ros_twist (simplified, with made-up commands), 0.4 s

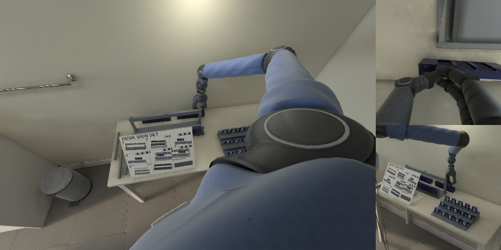R 693 -679 73, 5 -2 -100, 55 83 1, 0, tips 0 -5 173, 15 3 175, -15 3 176. Base. Head -41 52. Camera 112 -58 955, 46 -40 -79, -65 -76 0

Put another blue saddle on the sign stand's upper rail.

twist: {linear: {x: -0.035, y: -0.053, z: 0.000}, angular: {x: 0.00, y: 0.00, z: 0.00}}
gripper: {position: 0.000}
thumb: {thumb_x: 0.000, thumb_y: 0.052, thumb_z: -0.034}
index: {index_x: 0.000, index_y: -0.042, index_z: -0.025}
middle: {middle_x: 0.000, middle_y: -0.044, middle_z: -0.027}
cmd_vel: {linear: {x: 0.000, y: 0.000}, angular: {z: 0.000}}
head: {pan: 0.00, tilt: 0.00}
